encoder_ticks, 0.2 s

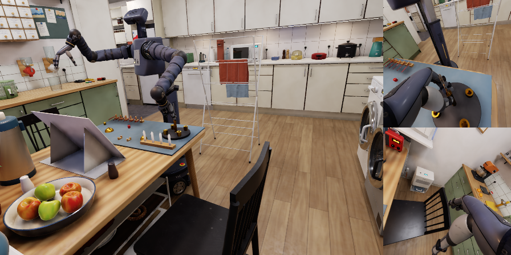R joints 85 19 -57 90 49 -103 55, 608 -59 1187, 0 0 -100, 100 0 0, 96, tips 15 -12 123, 21 106 124, 4 106 125, -13 107 122, -28 104 102. L joints -41 80 14 66 106 -103 -132, 165 631 869, -36 11 -93, 31 95 -1, 8, tips 13 -34 124, 24 -56 126, 7 -58 125, -10 -43 56, -22 -41 51. Torso joints 740. Base. Camera 718 1753 1270, -48 -80 -35, -84 53 -7
3014,2259,1401,3075,2609,873,2672,96,15,-12,123,21,106,124,4,106,125,-13,107,122,-28,104,102,1579,2963,2206,2803,3249,878,547,8,13,-34,124,24,-56,126,7,-58,125,-10,-43,56,-22,-41,51,740,0,0,2048

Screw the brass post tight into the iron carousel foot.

3014,2259,1401,3077,2609,871,2673,96,15,-12,123,21,106,124,4,106,125,-13,107,122,-28,104,102,1593,2934,2230,2742,3291,872,628,0,13,-33,124,24,-57,126,7,-59,125,-10,-43,55,-21,-41,52,740,0,0,2048
